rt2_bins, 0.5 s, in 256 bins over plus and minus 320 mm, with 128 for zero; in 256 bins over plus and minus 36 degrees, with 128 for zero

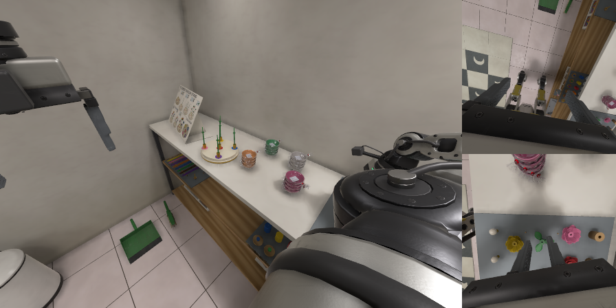R 51 -594 102, 21 5 -98, 25 -97 0, 30. L 403 -14 373, 0 0 -100, 0 -100 0, 110. Base. Head -45 35. Camera 102 -62 504, 58 -58 -57, -71 -71 0

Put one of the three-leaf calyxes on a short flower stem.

0 125 127 113 129 129 130 185 128 128 128 128 128 128 0 128 128 128 128 128
